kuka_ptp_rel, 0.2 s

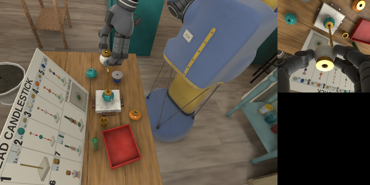R joints 140 23 -109 119 -70 21 96, 659 -7 272, 34 0 -94, 0 100 0, 38, tips 0 -31 176, 15 30 178, -15 30 178. Torso joints 464. Camera 862 399 663, -44 -44 -79, -82 54 16

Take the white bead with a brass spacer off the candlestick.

PTP_REL {A1 -0.86, A2 3.50, A3 -1.71, A4 3.06, A5 0.45, A6 -2.58, A7 -0.94}
GRIP(23.1)
